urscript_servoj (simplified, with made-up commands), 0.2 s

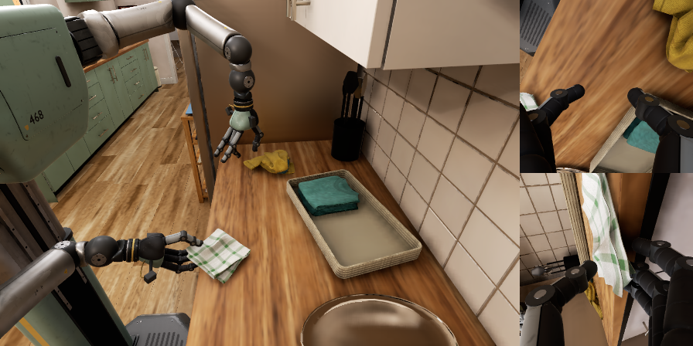R joints -4 21 -89 98 73 -9 -168, 335 11 927, 93 23 -29, -28 -6 -96, 20, tips 0 -19 144, 23 36 147, 0 18 147, -23 18 146. L joints 105 52 -118 110 -71 4 0, 484 295 1077, -1 0 -100, 83 56 -1, 48, tips 0 33 145, 23 -101 130, 0 -32 147, -23 -100 132. Torso joints 917. Base. Camera 524 -529 1524, 0 84 -55, 100 -3 -4
right: servoj([-0.0740, 0.3688, -1.5609, 1.7163, 1.2790, -0.1633, -2.9278])
right: rq_move(215)
right: set_thumb([0.000, -0.019, 0.144])
right: set_index([0.023, 0.036, 0.147])
right: set_middle([0.000, 0.018, 0.147])
right: set_ring([-0.023, 0.018, 0.146])
left: servoj([1.8297, 0.9069, -2.0664, 1.9153, -1.2479, 0.0617, -0.0031])
left: rq_move(158)
left: set_thumb([0.000, 0.033, 0.145])
left: set_index([0.023, -0.101, 0.130])
left: set_middle([0.000, -0.032, 0.147])
left: set_ring([-0.023, -0.100, 0.132])
set_torso([0.917])
set_base([0.000, 0.000, 0.0000])

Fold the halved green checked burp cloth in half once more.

right: servoj([-0.0763, 0.3706, -1.5627, 1.7285, 1.2834, -0.1635, -2.9383])
right: rq_move(212)
right: set_thumb([0.000, -0.021, 0.145])
right: set_index([0.023, 0.026, 0.147])
right: set_middle([0.000, 0.019, 0.147])
right: set_ring([-0.023, 0.019, 0.147])
left: set_index([0.023, -0.102, 0.129])
left: set_ring([-0.023, -0.103, 0.128])
set_base([0.000, 0.000, -0.0001])
